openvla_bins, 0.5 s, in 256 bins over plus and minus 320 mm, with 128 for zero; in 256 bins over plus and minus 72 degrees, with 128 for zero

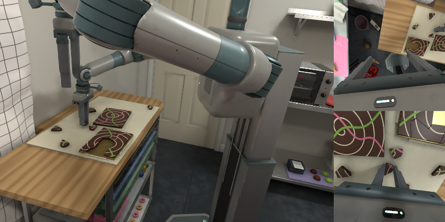R -436 54 1276, -10 91 40, -20 37 -91, 31. L -286 -105 726, -10 91 40, -14 -41 90, 128. Base. Camera 634, 10 -91 -40

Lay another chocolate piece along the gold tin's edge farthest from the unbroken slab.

134 124 114 124 162 143 51 128 128 128 128 128 128 255 128 128 128
